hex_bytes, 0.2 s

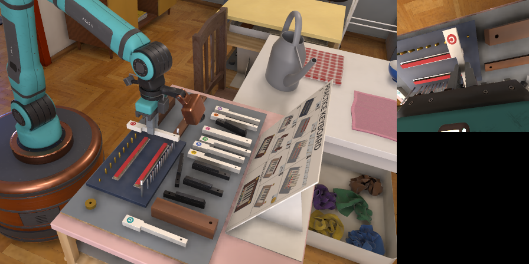R -87 651 780, 0 100 0, 36 0 93, 11. Camera 731, 5 64 76, 100 -8 0

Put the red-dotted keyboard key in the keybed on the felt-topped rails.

7FD805837800800800FFA
